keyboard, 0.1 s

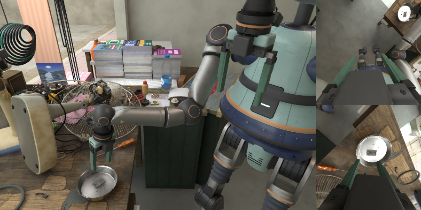R -205 611 575, -17 98 5, -68 -8 -72, 53. L 184 241 440, 0 100 0, -70 0 72, 80. Camera 723, 0 53 85, 100 -1 0

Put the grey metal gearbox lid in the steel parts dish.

R> d2 r5 w2 z7
